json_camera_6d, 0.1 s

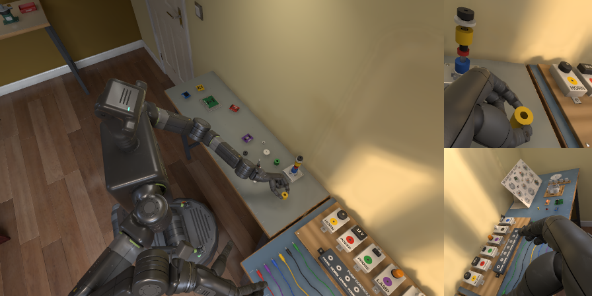R 56 282 584, 65 -15 74, 62 67 -41, 96, tips 15 -12 123, 21 106 124, 4 106 125, -13 107 122, -28 104 102. L 284 210 1107, 48 87 10, -81 48 -32, 12, tips 15 -27 124, 15 -65 125, 7 -44 64, -9 -41 57, -21 -41 52. Base. Camera 1962, -1 -56 -83
{"right": {"position": [0.056, 0.282, 0.584], "rotation": [0.434, -0.730, -0.528, 0.624, 0.666, -0.408], "gripper": 0.096, "thumb": [0.015, -0.012, 0.123], "index": [0.021, 0.106, 0.124], "middle": [0.004, 0.106, 0.125], "ring": [-0.013, 0.107, 0.122], "little": [-0.028, 0.104, 0.102]}, "left": {"position": [0.284, 0.210, 1.107], "rotation": [0.326, -0.075, -0.942, -0.814, 0.484, -0.321], "gripper": 0.012, "thumb": [0.015, -0.027, 0.124], "index": [0.015, -0.065, 0.125], "middle": [0.007, -0.044, 0.064], "ring": [-0.009, -0.041, 0.057], "little": [-0.021, -0.041, 0.052]}, "base": [0.000, 0.000, 0.000]}

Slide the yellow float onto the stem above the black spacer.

{"right": {"position": [0.056, 0.281, 0.584], "rotation": [0.435, -0.730, -0.528, 0.624, 0.667, -0.408], "gripper": 0.096, "thumb": [0.015, -0.012, 0.123], "index": [0.021, 0.106, 0.124], "middle": [0.004, 0.106, 0.125], "ring": [-0.013, 0.107, 0.122], "little": [-0.028, 0.104, 0.102]}, "left": {"position": [0.269, 0.165, 1.077], "rotation": [0.346, -0.091, -0.934, -0.788, 0.512, -0.341], "gripper": 0.000, "thumb": [0.017, -0.038, 0.122], "index": [0.017, -0.054, 0.122], "middle": [0.007, -0.045, 0.063], "ring": [-0.010, -0.042, 0.056], "little": [-0.021, -0.041, 0.052]}, "base": [0.000, 0.000, 0.000]}
